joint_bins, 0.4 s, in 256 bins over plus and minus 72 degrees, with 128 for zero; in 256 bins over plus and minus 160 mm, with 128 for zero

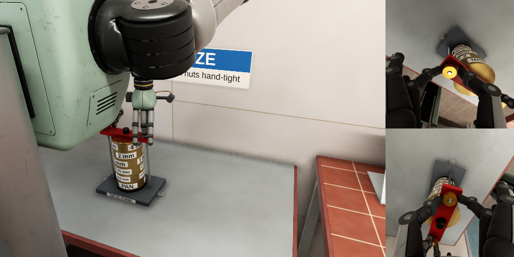R joints 108 13 -113 124 -64 5 -4, 370 -28 260, -1 1 -100, -93 -37 1, 26, tips 0 -23 145, 23 85 142, 0 21 147, -23 87 141. L joints 112 28 -121 133 -63 1 -47, 371 127 259, 1 1 -100, 55 -84 0, 27, tips 0 24 145, 23 -85 142, 0 -21 147, -23 -84 142. Torso joints 861. Base. Camera -329 -433 650, 85 29 -43, 33 -94 1

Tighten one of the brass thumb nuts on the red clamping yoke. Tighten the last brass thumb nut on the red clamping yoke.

133 126 122 129 135 129 45 58 128 127 128 128 136 122 128 129 128 128 135 122 124 130 133 128 123 127 213 57 128 128 128 128 118 120 128 127 128 128 118 121 129 128 128 128
